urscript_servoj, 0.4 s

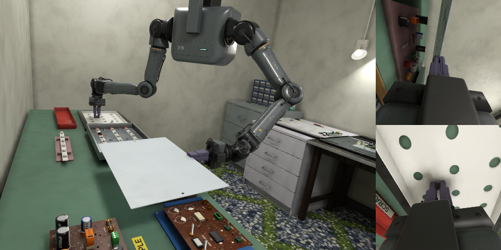R joints 0 5 67 87 42 -93 11, 138 -644 16, 0 -1 -100, -87 50 0, 11. L joints -7 46 -39 85 23 30 132, 481 276 103, 87 -50 0, 0 0 100, 1. Torso joints 531. Base. Camera 1191 663 414, -84 -49 -24, -52 84 11
servoj([0.0041, 0.0949, 1.1700, 1.5239, 0.7257, -1.6198, 0.1973]) # right
rq_move(224) # right
servoj([-0.1183, 0.8013, -0.6873, 1.4874, 0.3936, 0.5199, 2.3011]) # left
rq_move(251) # left
set_torso([0.531])
set_base([0.000, 0.000, 0.0000])

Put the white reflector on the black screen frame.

servoj([0.0033, 0.0950, 1.1681, 1.5245, 0.7263, -1.6223, 0.1985]) # right
rq_move(173) # right
servoj([-0.1176, 0.7949, -0.6856, 1.4798, 0.3991, 0.5333, 2.3017]) # left
rq_move(255) # left
set_base([0.000, 0.000, -0.0001])
